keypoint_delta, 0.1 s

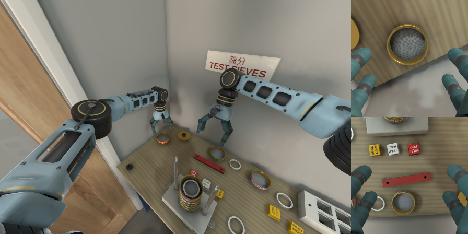R 148 352 336, -22 94 -25, -74 1 67, 86, tips 18 -52 132, 19 51 131, -19 51 131, -19 -51 131. L -83 483 522, -1 100 -1, -93 -1 -37, 87, tips 19 52 131, 19 -51 131, -19 -51 131, -19 51 132. Base. Camera 602, 0 61 79, 100 0 0

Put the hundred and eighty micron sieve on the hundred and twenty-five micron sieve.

R526544513513508514517507531t500500500i500500500m500500500r500500500 L501539503497501501506500502t500500500i500500500m500500500r500501500 B500500500
